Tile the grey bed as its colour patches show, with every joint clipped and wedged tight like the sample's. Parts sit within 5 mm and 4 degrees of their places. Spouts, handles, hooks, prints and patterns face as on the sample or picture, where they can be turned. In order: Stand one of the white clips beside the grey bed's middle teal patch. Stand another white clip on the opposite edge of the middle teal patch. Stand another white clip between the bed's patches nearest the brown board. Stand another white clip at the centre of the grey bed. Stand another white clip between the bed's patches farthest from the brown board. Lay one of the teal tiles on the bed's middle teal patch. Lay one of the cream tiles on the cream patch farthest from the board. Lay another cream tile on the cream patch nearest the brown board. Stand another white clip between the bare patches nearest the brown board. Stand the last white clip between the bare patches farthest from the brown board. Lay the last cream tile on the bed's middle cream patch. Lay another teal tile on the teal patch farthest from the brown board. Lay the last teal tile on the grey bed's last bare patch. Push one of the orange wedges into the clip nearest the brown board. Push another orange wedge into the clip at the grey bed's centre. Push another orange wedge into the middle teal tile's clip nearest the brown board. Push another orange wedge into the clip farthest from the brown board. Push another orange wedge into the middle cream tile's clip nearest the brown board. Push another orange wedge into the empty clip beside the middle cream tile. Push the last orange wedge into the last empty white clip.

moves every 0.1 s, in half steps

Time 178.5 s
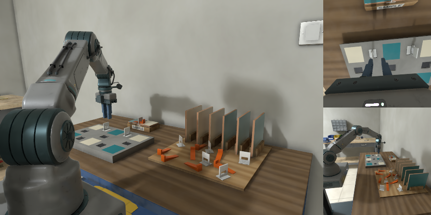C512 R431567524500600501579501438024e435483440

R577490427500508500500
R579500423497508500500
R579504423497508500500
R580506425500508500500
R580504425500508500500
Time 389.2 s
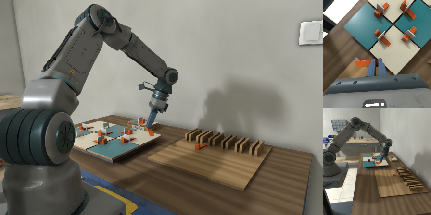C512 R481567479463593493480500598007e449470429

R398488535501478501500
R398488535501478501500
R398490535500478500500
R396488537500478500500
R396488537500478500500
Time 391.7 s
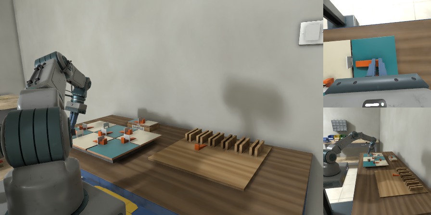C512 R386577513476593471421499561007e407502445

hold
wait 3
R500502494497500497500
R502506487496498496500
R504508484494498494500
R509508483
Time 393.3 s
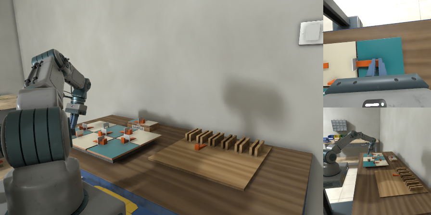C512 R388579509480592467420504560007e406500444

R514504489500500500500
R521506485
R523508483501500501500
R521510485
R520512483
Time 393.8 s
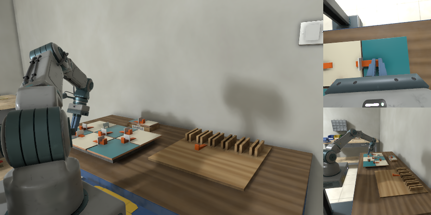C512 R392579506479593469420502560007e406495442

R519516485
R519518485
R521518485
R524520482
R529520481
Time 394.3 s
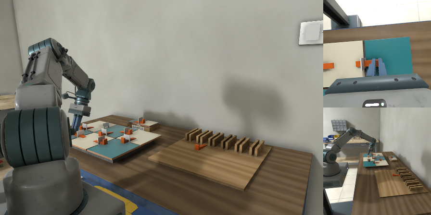C512 R394579504477593470420499560007e407491440

R531520481
R530520482
R528520483
hold
R526520486
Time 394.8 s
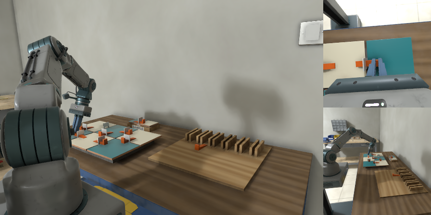C512 R395579503476593470420499560007e407490439

hold
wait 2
R528522483
R533522482
R536524479
R537524478493500493500
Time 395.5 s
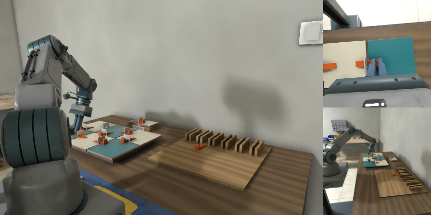C512 R396579502476593471420498560007e407489439

R538524476
R536526476
R533526479
hold
hold
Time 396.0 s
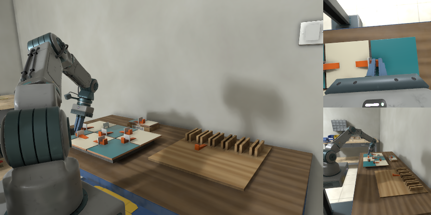C512 R398579501476592470420498560007e408488439

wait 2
R521524488
R514524492494500494500
R509522494496500496500
R503518497497500497500
R501514499
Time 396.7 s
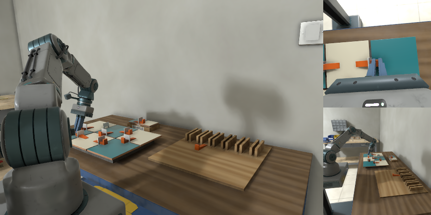C512 R398579501476592470420499560007e408489439

R501508499
R501504499
R501500499
hold
R501498499
hold
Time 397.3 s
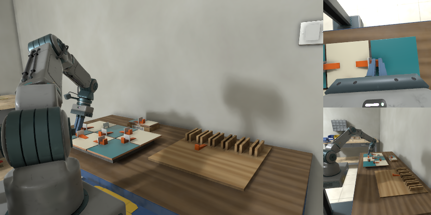C512 R398579501477592469420500560007e408489439

hold
R501500499500500500510
R501500499500500500507
hold
R503500500
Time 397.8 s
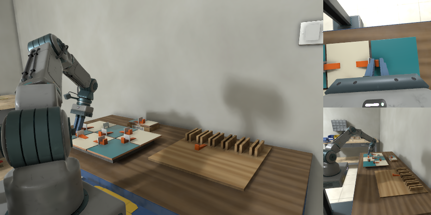C512 R398579501477592469420500560014e407489439

R501494499
R500484500
R503466500
R508444500501498501500
R531440495506490500510
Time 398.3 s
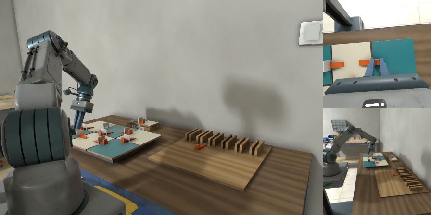C512 R398572501477592469420500560014e408485437

R564456485511482500500
R589480480516474502500
R604496477517470503500
R606506477518470502500e527466479
R608510476518470502500e527470482
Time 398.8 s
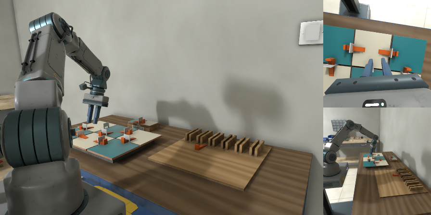C512 R421567496482596478409492540024e415474431

R605510476518468502500e534472483
R608510476518468502500e530476488
R606510477518470502500e531480489
R605508476518470502500
R605510476518468502500
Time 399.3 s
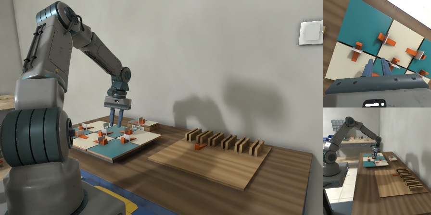C512 R449569490485598490402486511024e425467427

R606510477518468502500
R605510476518470502500
R605510476518470502500
R605508476518468502500
R604510477518468502500
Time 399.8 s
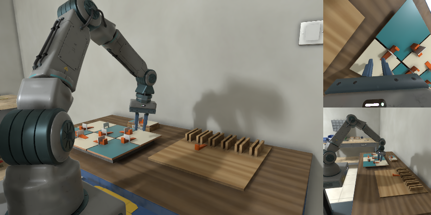C512 R477572483484599502403485480024e442464424

R604510477518470502500
R605510476518470502500
R604508477520468503500
R604508477520468503500
R604508477518470502500
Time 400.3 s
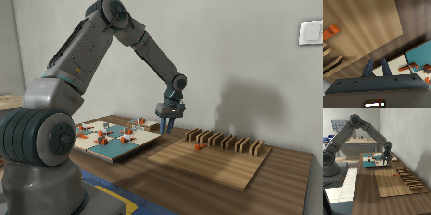C512 R505574477480597514414489451024e463467421

R602510476518470502500
R596510476518470502500
R591512479518472502500
R575514483516478502500
R560518487511482500500
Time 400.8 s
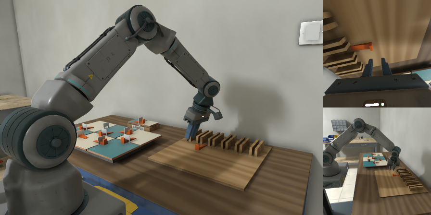C512 R528577472474594523428497431024e483475417

R538516491506488500500
R521516496503494500500
R509512497503498500500
hold
hold
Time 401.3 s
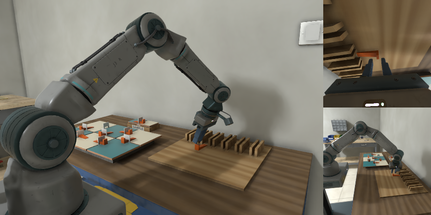C512 R535581470472592526433500426024e489479416

hold
hold
hold
R500506497499498499500
R500512497
R499520496501498499500
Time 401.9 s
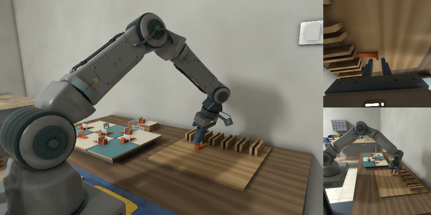C512 R535582469472593525434500425024e489479416

R499524496501498499500
R500522497
R500514500
R500506500
hold
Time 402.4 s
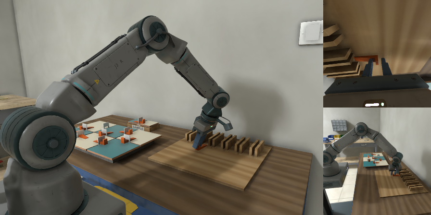C512 R535586469473593525434501424024e490481417

hold
R501502499500500500476
hold
hold
hold
hold
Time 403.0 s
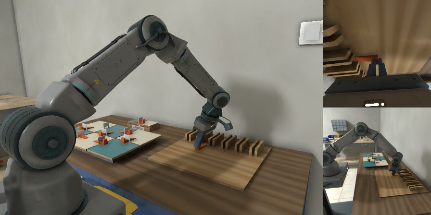C512 R535586469473593525435501424007e490480417

hold
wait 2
R500494500
R499480499
R487458487
R472444474500502500500
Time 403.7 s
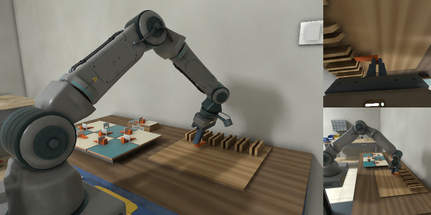C512 R533580467473593526434501425007e488477415

R445442475500508500500
R421450491499516501500
R408464517499524501500
R406476541500530500500
R410484557500532500500
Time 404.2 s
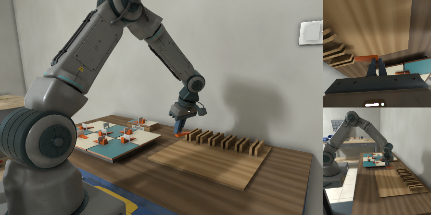C512 R512570470478593530421501439007e472462410

R410486563500532500500
R412488564500532500500
R412488564500532500500
R412488564500532500500
R412488564500532500500
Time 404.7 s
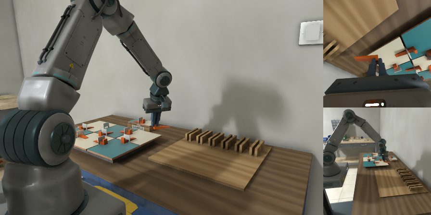C512 R488567487488593535406501465007e455457413

R413488563500532500500
R413488563500532500500
R413490563500532500500
R412490564500532500500
R413488563500532500500
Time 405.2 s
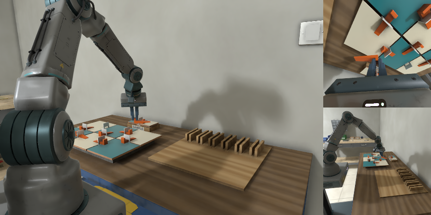C512 R465564504498593537400500493007e436458418

R413486563501534499500
R412488561501534499500
R412488561501532501500
R413488563501532501500
R414488561500532500500
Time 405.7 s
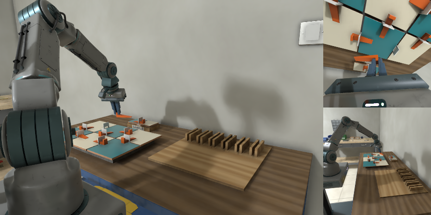C512 R442560521508593536403500523007e413467424

R412490561500532500500
R412490561500534500500e418578527
R413490560503532500500e427584532
R413496560503530500500e450584532
R422512554500528500500e474582536
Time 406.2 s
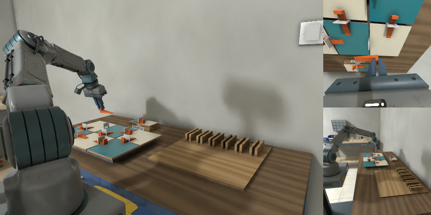C512 R419559537519593532413500550007e394487431

R434532547500526500500
R451552533501518501500
R469564519501512501500
R487562510
R496556504
